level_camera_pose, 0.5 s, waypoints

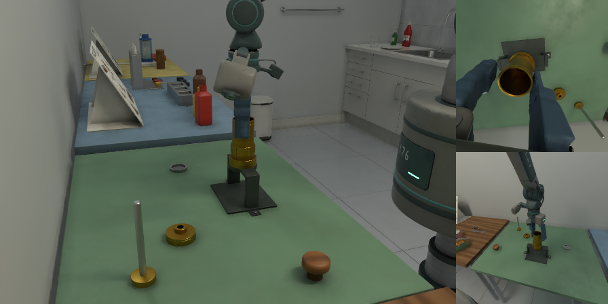R 32 271 821, 0 100 -2, -8 -2 -100, 61. Base. Camera 443, 0 36 93, 100 0 0
R508568455500600498492498400061 B500500500

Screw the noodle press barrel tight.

R508568456501600498491498400038
